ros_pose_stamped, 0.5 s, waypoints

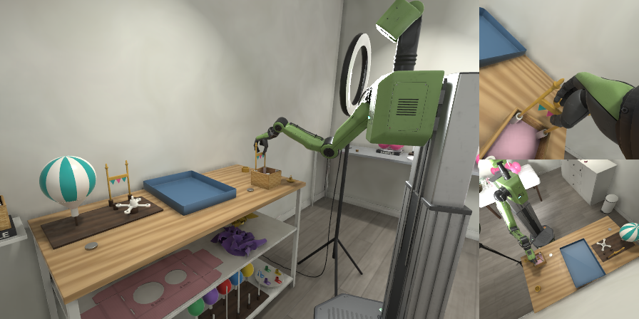R 626 -398 199, 10 -21 -97, 90 -40 18, 28, tips 15 25 125, 24 69 126, 6 69 126, -10 40 66. Base. Camera 308 1025 521, 29 -92 -25, -95 -30 1
pose: {position: {x: 0.6257, y: -0.3975, z: 0.1986}, orientation: {x: 0.836, y: 0.535, z: -0.013, w: 0.118}}
gripper: {position: 0.0285}
thumb: {thumb_x: 0.0152, thumb_y: 0.0252, thumb_z: 0.1247}
index: {index_x: 0.0238, index_y: 0.0685, index_z: 0.1257}
middle: {middle_x: 0.0061, middle_y: 0.0689, middle_z: 0.1259}
ring: {ring_x: -0.0102, ring_y: 0.0401, ring_z: 0.0656}
base: {forward: 0.0000, left: 0.0000, turn_left: 0.000}

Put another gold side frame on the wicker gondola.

pose: {position: {x: 0.6100, y: -0.4000, z: 0.2908}, orientation: {x: 0.899, y: 0.436, z: -0.013, w: 0.047}}
gripper: {position: 0.0287}
thumb: {thumb_x: 0.0153, thumb_y: 0.0254, thumb_z: 0.1247}
index: {index_x: 0.0238, index_y: 0.0686, index_z: 0.1256}
middle: {middle_x: 0.0060, middle_y: 0.0689, middle_z: 0.1258}
ring: {ring_x: -0.0102, ring_y: 0.0401, ring_z: 0.0657}
